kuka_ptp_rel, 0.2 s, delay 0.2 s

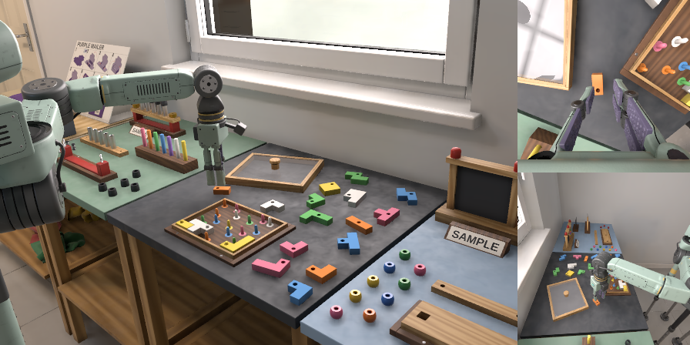R joints -63 100 90 97 79 89 24, 735 120 57, -1 -1 -100, -86 -52 1, 31. Torso joints 604. Base. Camera -33 -834 590, 63 66 -40, 70 -71 -8

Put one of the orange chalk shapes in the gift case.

PTP_REL {A1 0.02, A2 -0.21, A3 0.28, A4 0.08, A5 0.24, A6 -0.27, A7 -0.06}
